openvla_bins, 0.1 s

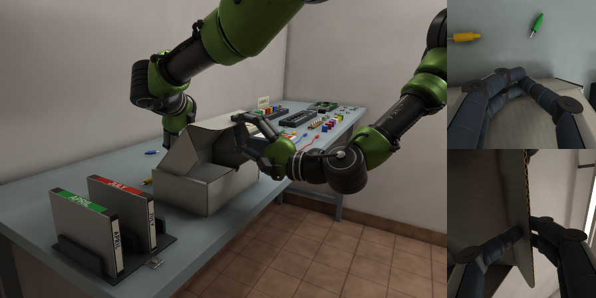R 30 -56 639, -71 -64 28, 45 -72 -52, 0, tips 0 -6 143, 12 9 146, -12 9 146. L -106 4 756, -4 73 68, 59 -53 61, 0, tips 0 4 145, 12 -4 146, -12 -5 146. Camera 315, 1 -95 -30

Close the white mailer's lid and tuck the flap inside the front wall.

128 132 130 119 131 112 0 128 124 130 128 133 131 128 134 131 130 124 125 126 129 125 0 128 128 128 128 128 128 128 128 128
